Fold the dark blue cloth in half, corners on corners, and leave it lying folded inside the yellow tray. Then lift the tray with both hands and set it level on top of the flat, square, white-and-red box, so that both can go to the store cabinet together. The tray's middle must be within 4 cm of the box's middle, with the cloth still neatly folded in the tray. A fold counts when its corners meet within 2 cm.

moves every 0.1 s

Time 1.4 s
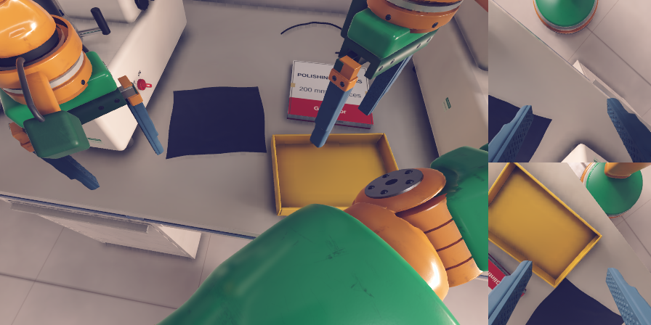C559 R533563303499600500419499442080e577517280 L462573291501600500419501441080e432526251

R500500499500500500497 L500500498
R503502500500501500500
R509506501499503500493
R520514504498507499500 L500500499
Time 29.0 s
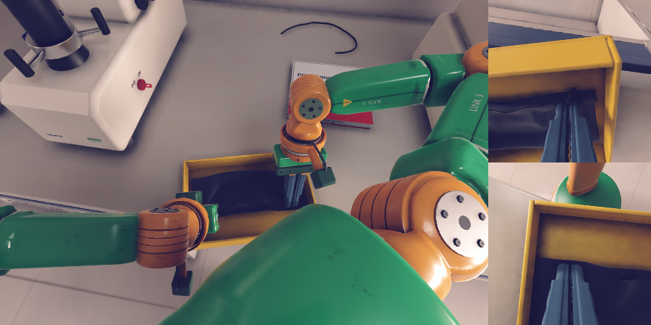C560 R525620296503596473401500489002e572548305 L483620291505590543401509494002e431554257

R500501496
R500501498
hold
hold
R500497499
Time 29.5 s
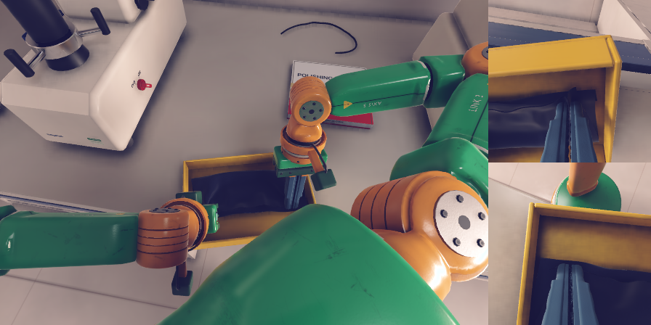C560 R525620296503596472401500489002e572549305 L483620291505590543401509494002e431554257

R500493499
R500490498
R501489497
R502493493
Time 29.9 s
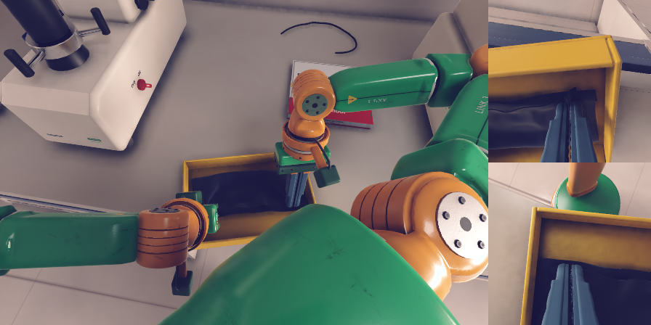C560 R525616296503596473401499489002e573548304 L483620291505590543401509494002e431554257

R503500490
R502506492
R501509496
R500509498
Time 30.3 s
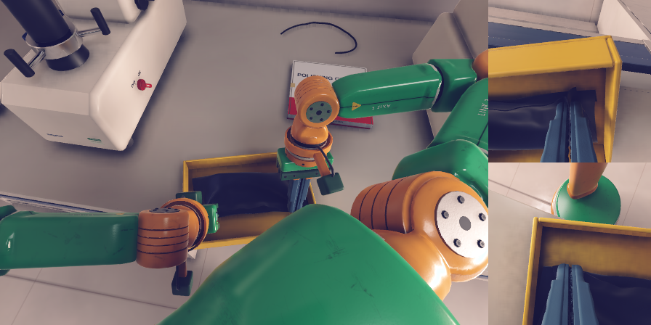C559 R526617293503596473401500489002e573549304 L483620292505590543401509494002e431554257

R500507499
hold
hold
hold
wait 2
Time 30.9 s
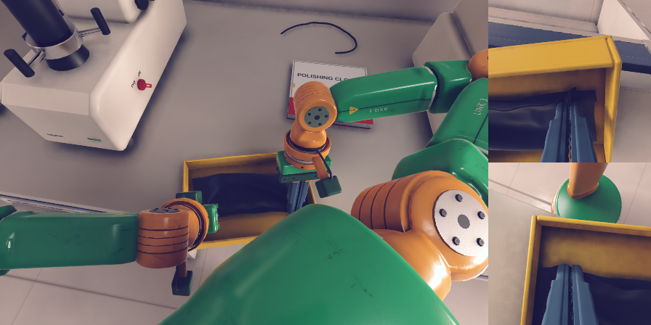C559 R526620293503596472401500489002e573549304 L483620292505590543401509494002e431554257

R499495500 L499494500
R499489503501500501500 L499488502500500499500
R498480507501500502500 L499479505
R497473509501500503500 L499472507499500499500
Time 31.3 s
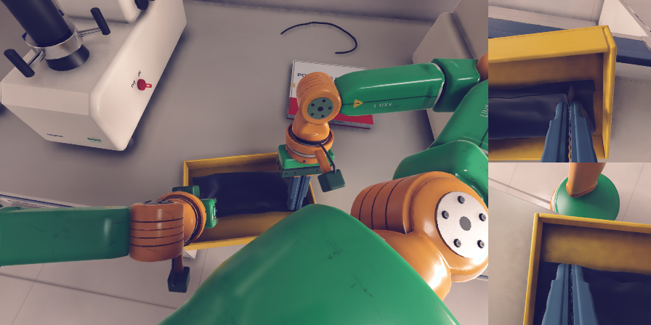C560 R526615295501596473401498489002e574549303 L483615293506590542401510494002e430551256

R497468509502500503500 L499467506499500499500
R498466507502500503500 L499465504499500499500e497476497
R499463502502500503500 L499463500499500498500
R500460497501500503500 L500460496499500497500
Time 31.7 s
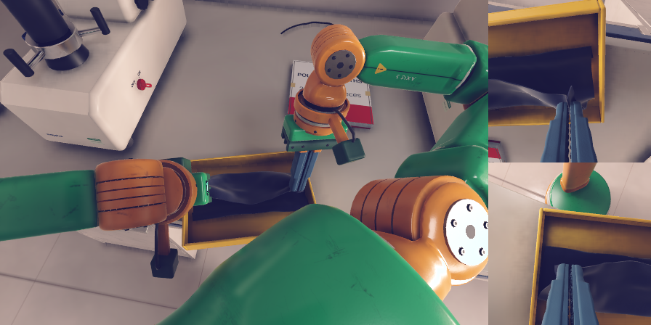C560 R525600298496597476401493489002e576548300 L483600295508591540401512494002e429542255

R500458493501500503500 L501459492499500497500
R501458490501500504500 L501459490499500497500
R501459488500500504500 L501460488498500497500
R501460487500500504500 L501461487498500496500
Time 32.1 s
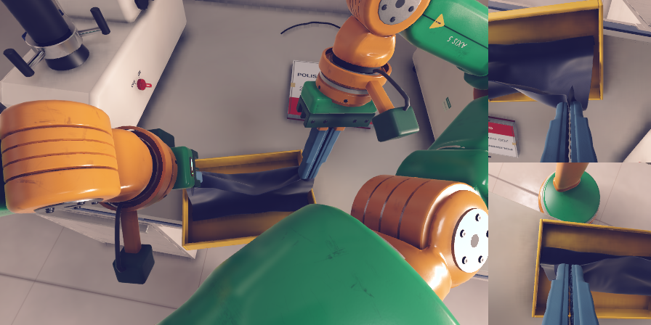C559 R525582295489597478401487489002e577546300 L483583292512591539401516494002e428533251

R502464486499500503500 L501465485498501497500
R502466484499500503500 L501467484498501498500
R501469483498500503500 L502469483498500498500
R501471483498500503500 L502471484498500498500
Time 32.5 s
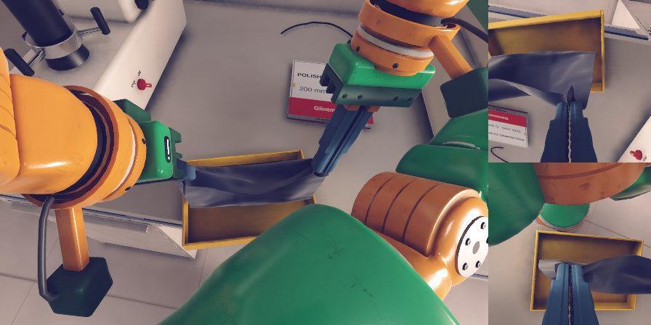C559 R526568289484596478402481489002e575541301 L484569286516592536402519494002e427527248

R501478486 L501478487
R501485490499500501500 L500485490499500499500
R500493495 L500493495
R499497497
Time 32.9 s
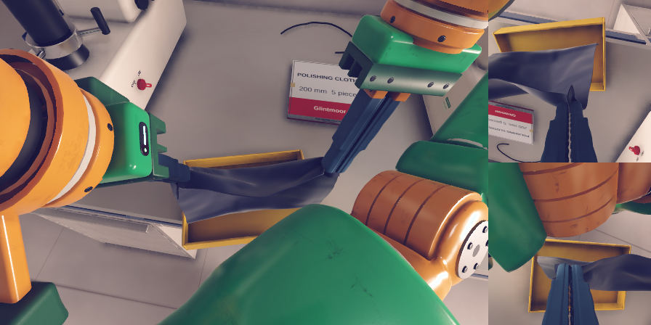C559 R526561285482596477403479489002e574538302 L484562282517592535402521494002e428523246

hold
hold
hold
hold
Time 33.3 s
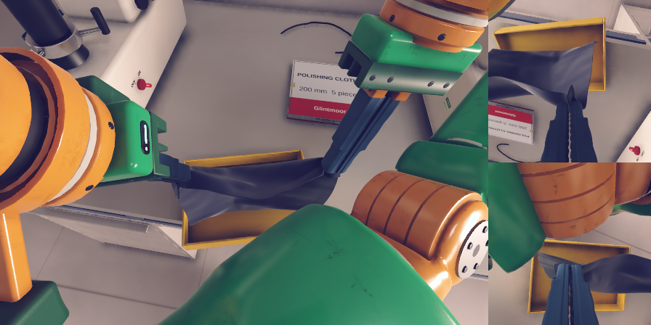C559 R526561285482596477403479489002e574538302 L484562282517592535402521494002e428523246

hold
R500500499
hold
L500500498
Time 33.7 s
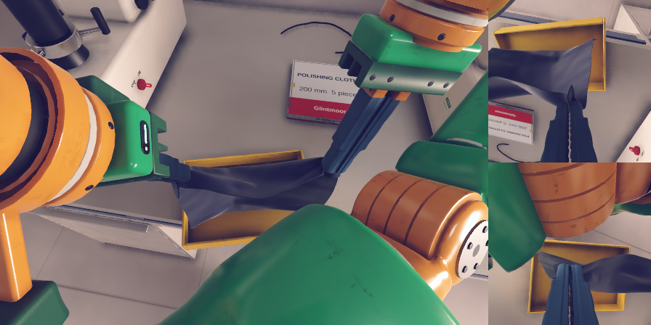C559 R526561285482595477403479489002e574538302 L484562282517592535402521494002e428523246

hold
hold
hold
hold
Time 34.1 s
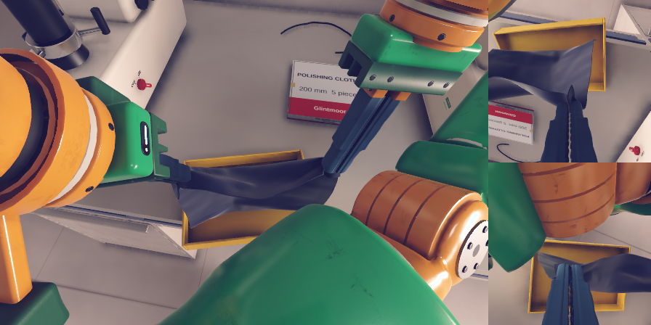C559 R526561285482596477403479489002e574538302 L484562282517592535402521494002e428523246

hold
hold
hold
hold
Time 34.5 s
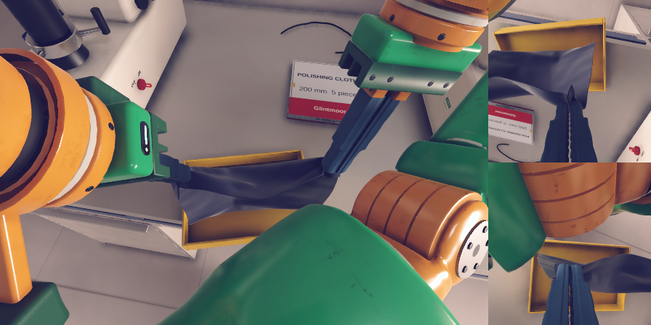C559 R526561285482596477403479489002e574538302 L484562282517592535402521494002e428523246

hold
hold
hold
hold
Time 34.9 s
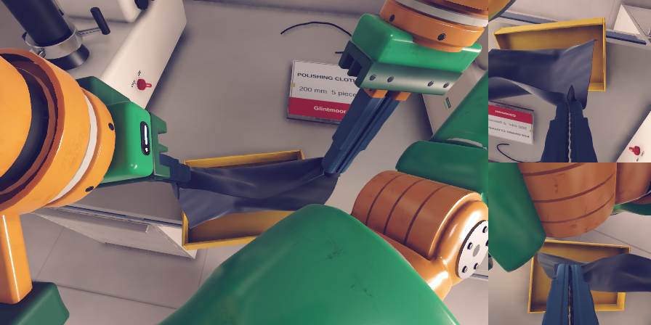C559 R526561285482596477403479489002e574538302 L484562282517592535402521494002e428523246

hold
hold
hold
hold
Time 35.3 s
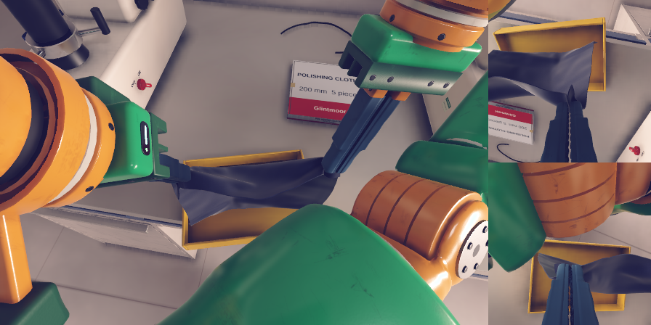C559 R526561285482596477403479489002e574538302 L484562282517592535402521494002e428523246

hold
R500503499 L499503499
R500506499 L499507500
R499512500 L500512500
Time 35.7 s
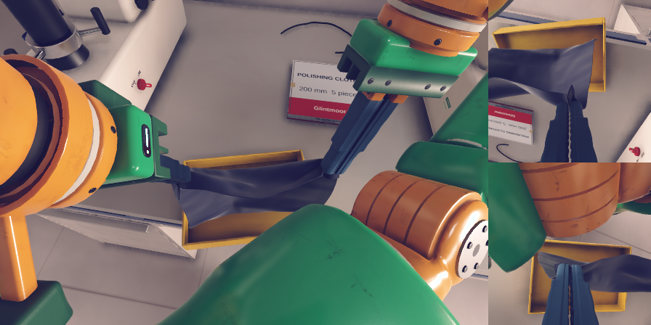C559 R526562285482596477403479489002e574539302 L484563282518592535402521494002e427524246

R499516501 L500516501
R499518506501500500500 L499518506501500499500
R499517512502500500500 L498518512502500499500
R497516518503500499500 L497517518502499499500
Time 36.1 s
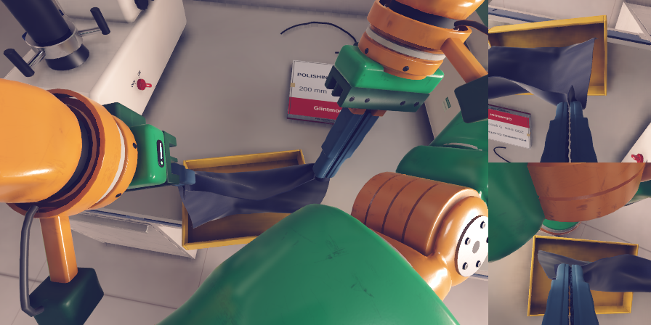C559 R526569289482596477403479489002e576543300 L484570285518592536403522494002e426529248

R497516521504500499500 L497517521503499499500
R497519521505500499500 L497519522504499498500
R497522520506501499500 L497521521505499497500
R497524520507501499500 L496524519505499497500e494516500
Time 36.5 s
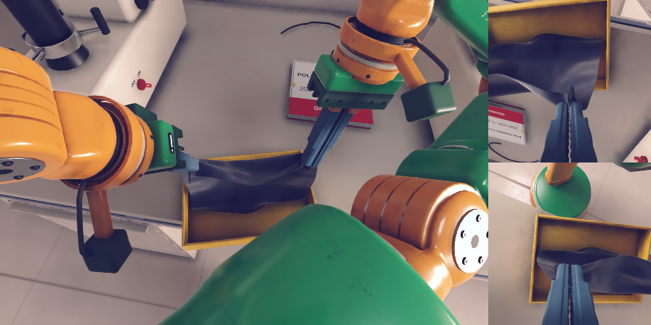C560 R525578297484597482402482489002e577546300 L483579295521589540403525494002e425535250

R498525519507501499500 L496525519506499497500
R498525519507501499500 L497525519506498497500
R497526520507501499500 L497526519505498496500
R497526519507501499500 L497526519505498496500
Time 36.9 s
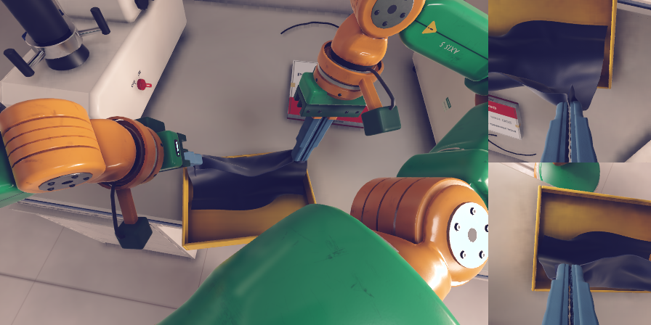C559 R524589306486598490402485489002e578548299 L482589303524585546405530494002e423543250

R497525517507501498500 L497526517505499497500
R498524508503500497500 L498524508503499501500
R500523497498500496500 L499523497501499504500
R502523486493500495500 L502522486498500508500
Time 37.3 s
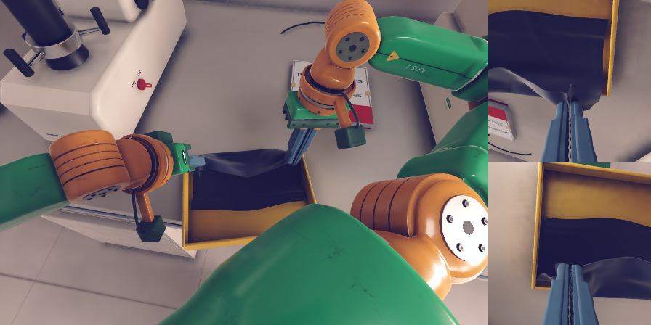C560 R523600310490599493401490489002e577548300 L481600307523583550405530494002e424550250

R502522478490499494500 L503521479496501510500
R502521476489499494500 L503520476495501511500
R502519476489500494500 L502519476495501511500
R502514481491500495500 L501515481496500509500
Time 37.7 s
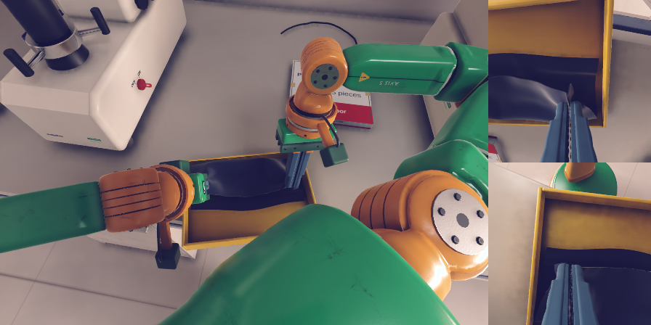C560 R524609301500597478401497489002e574548303 L482609298511589545401515494002e428552254

R501509487494500497500e494498505 L501509488498500506500
R501505493e497497503 L501504493e505499504
L500501496499500501500
R500499498500500500500 L500500498
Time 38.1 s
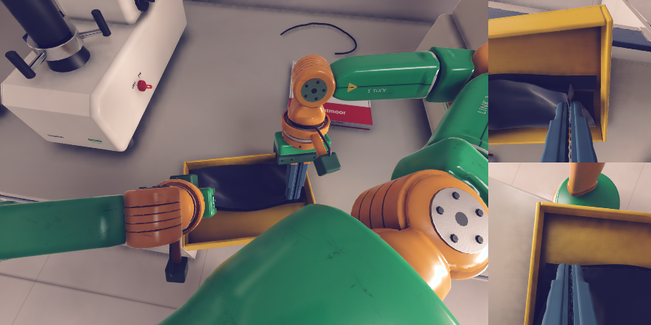C560 R525613298503596472401500489002e572548305 L483612295505590543401509494002e430552256

hold
hold
R499502499 L500502500
R499505498 L500505500
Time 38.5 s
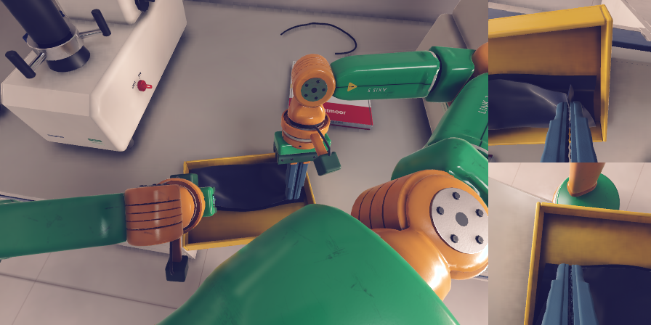C560 R525613298503596472401500489002e572548305 L483612295505590543401509494002e431552256

R500509497 L500509500
R500511497 L499512501
R500513497 L499514502
R500512497 L499513502
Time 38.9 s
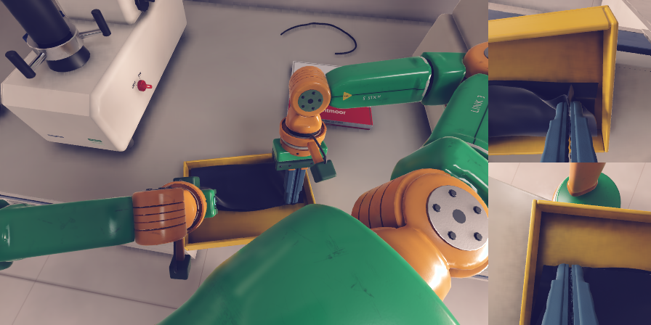C560 R525618298503596472401500489002e572549305 L483617296505590543401509494002e431555256

R500509497 L499509501
R500506498 L500506500
R500503499 L500503499
hold
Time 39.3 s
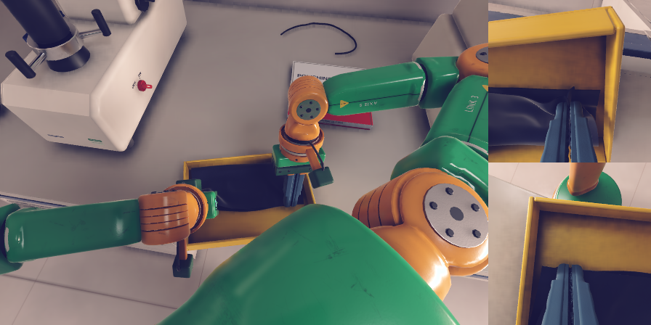C560 R525621297503596472401500489002e571550306 L483620297506590543401509494002e431557256

hold
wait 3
L500501499
R499501498
L500501499
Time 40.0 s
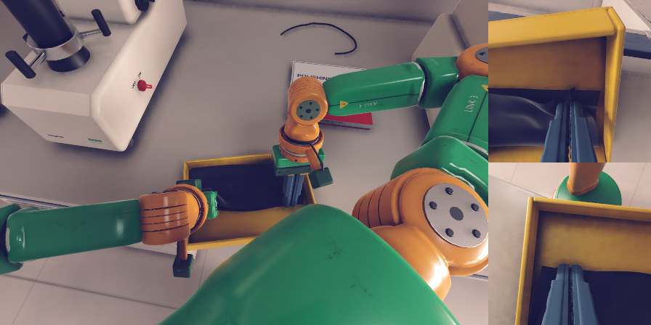C560 R525621297503596472401500489002e571550306 L483621297505590543401509494002e431557256

hold
L500501500
hold
L499501499
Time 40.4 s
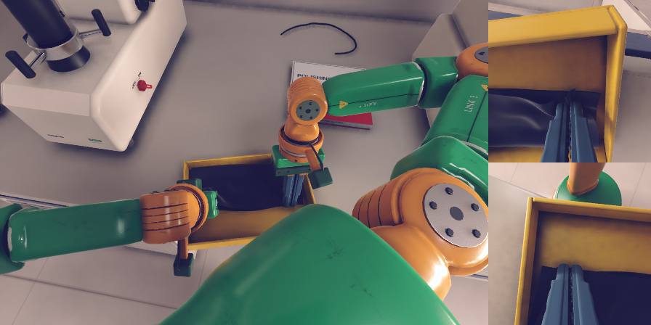C559 R525621297503596472401500489002e571550306 L483621297506590543401509494002e432558256

L499501499
hold
hold
hold
R502501499500500500507 L498501499500500500510
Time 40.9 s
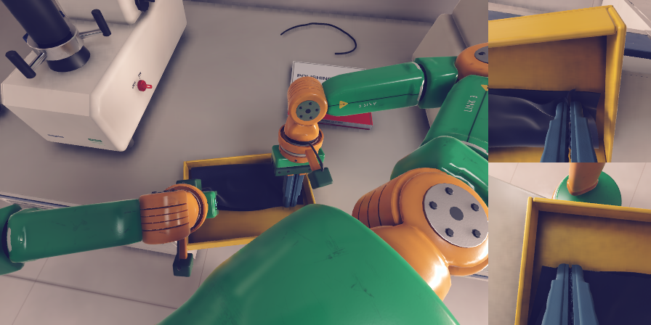C559 R525621297503596472401500489002e571550306 L482621298506590543401509494003e431558256

R504501499500500500513 L496501499
R505501499 L495501498
R505501500500500500507 L495502498500500500507
R505501500 L494502499
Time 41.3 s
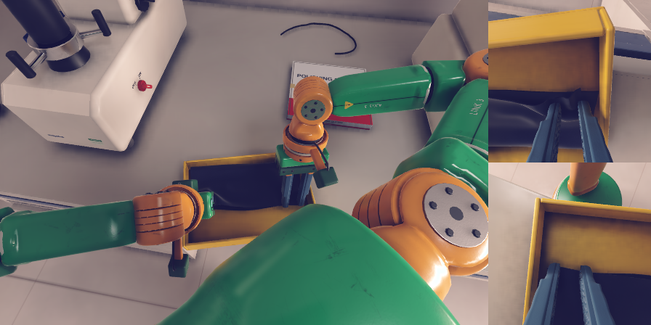C559 R526621297503596472401500489021e573550305 L481621297506590543401509494018e430558255

R505501500 L494502499
hold
R502500499 L497501499
R501495499 L498496499
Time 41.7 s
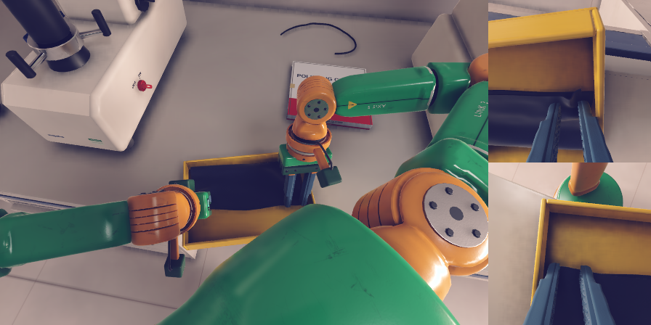C559 R528621298503596472401500489021e574550303 L480621297506590543401509494018e429557255

R501489499 L499489499
R500479499 L500478499
R500472499 L500472498
R500475499 L500475498
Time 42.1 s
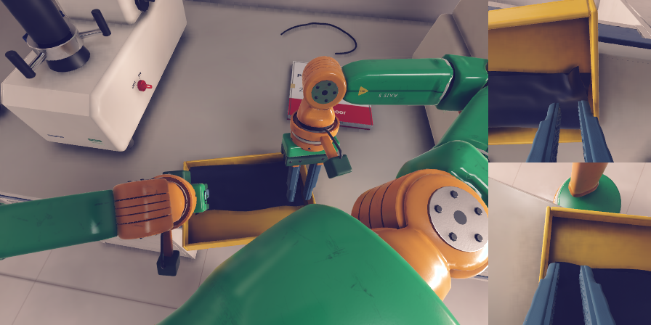C560 R528612298502596472401499489021e575549302 L480612297506590543401509494018e428553255

R501483499 L500482499
R500491499 L500491500
hold
hold
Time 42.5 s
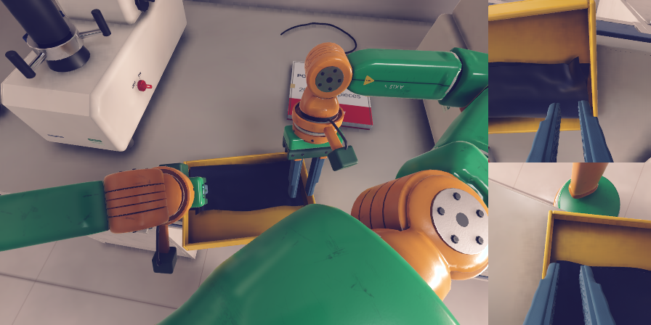C560 R528608297502596472401499489021e576549301 L480609297506590543401509494018e428550255

hold
R502496503501507499500 L499495496
R503491510503516497505 L497488494501500500504
R505484520504529495500 L495479492502499500500
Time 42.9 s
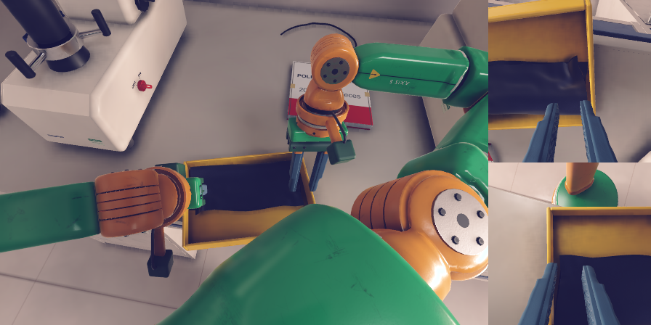C560 R529606300501596474400502504026e576549300 L479605296506590544401509494022e427549254

R508479527506540493504 L493471489503498501503
R510476531506546492500 L492466487503497501500e492476492
R510475533507547492504 L491465486503497501503
R510474533507547492500 L491466486503498500500
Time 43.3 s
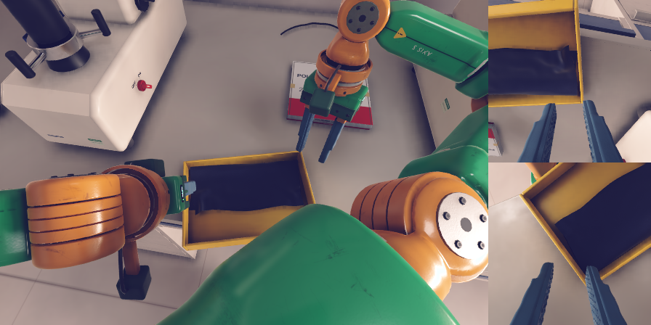C560 R533595314496598483424508565034e578549299 L475591291503588548401509491028e424540251

R511474533507548492504 L491468487503498500500
R511474534507549491500 L493476490
R512475534508549491506 L496484493501499501500
R511479534508548494500
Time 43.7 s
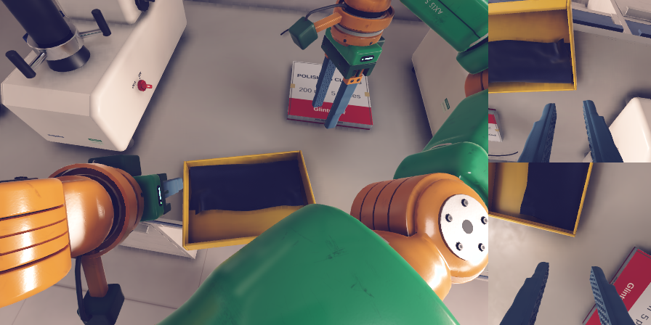C559 R537586326498600492476508597044e575546302 L473582288502586550401509490028e422534247

R511485533507548497508 L499498498
R511491533507549499500
R511497533507549501508
R510499534508549503500e498496501
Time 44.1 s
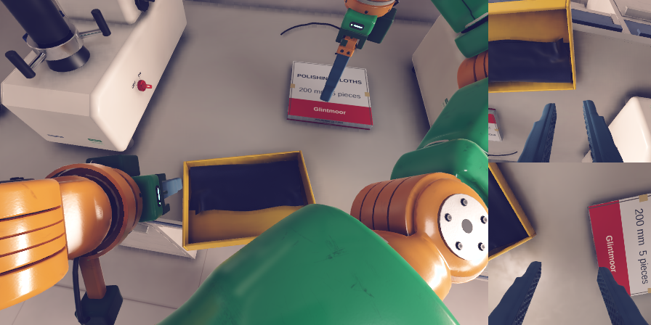C560 R542582342496600502553501585060e573544304 L473582288502586550401508489028e422534246

R510499533508548503509e497495500
R511499533508548502500
R512499533509548502507
R511499533509548503500
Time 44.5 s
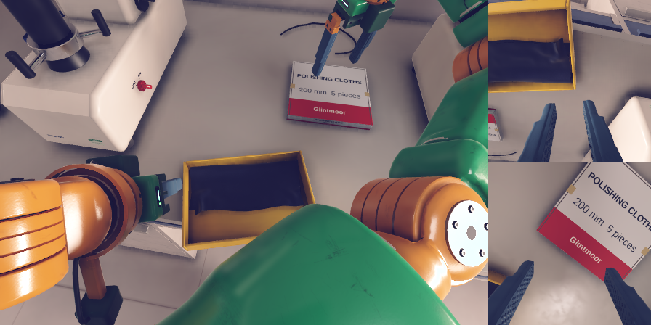C560 R547582356498599513595498531076e571542306 L473582288502586550401508489028e422534246

R511499531508545503504
R509499524506535502500
R506499516505524501500
R503499508504512500500
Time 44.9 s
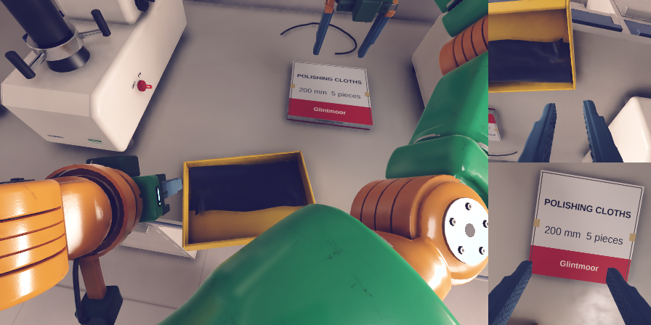C560 R550582364502598519599501486080e567541308 L473582287502586550401508489028e422534246

hold
R500499499501501500500
hold
hold
R500500499
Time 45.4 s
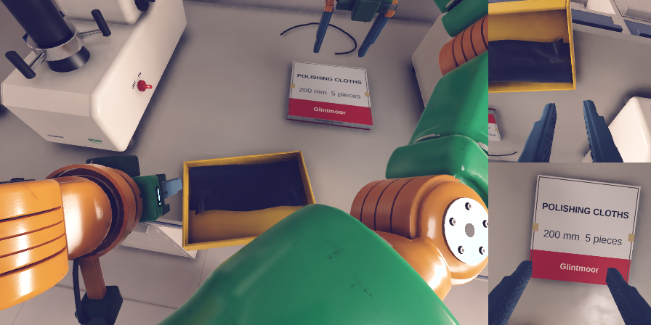C560 R550582365502598520599501485080e567541308 L473582287502587550401508489028e422534246

R500504498e499503500 L500504499e500504500
R500511498e499510500 L500511499e500511500
R500519498e499518500 L500519498e500520500
R500525499e500523501 L500525498e500525501
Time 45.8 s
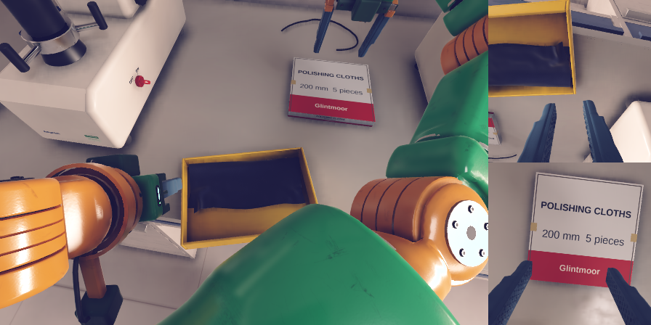C559 R551582365502598520599501485080e567540308 L473582288502587550401508489028e422534246

R499527499e500525500 L500528499e500526501
R499525498e500524500 L500526499e500525501
R500524498e500524500 L500525498e500525501
R500522498e499523501 L500522498e500523500
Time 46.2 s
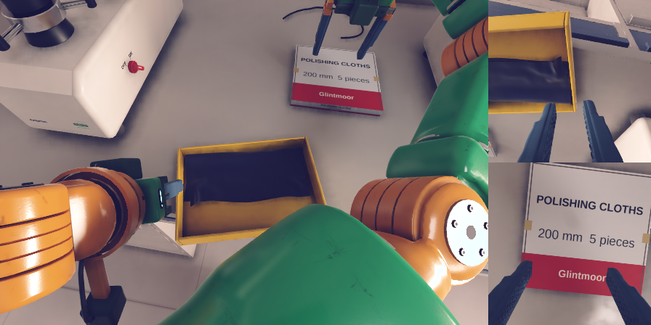C560 R550583365503598520599501485080e567541308 L473584287502586550401508489028e422535247

R500522498e499523501 L499522499e500523500
R500521498e499522501 L499521499e500522500
R500516499e498519501 L500516499e500519500
R500508499e497512501 L500509498e501512500
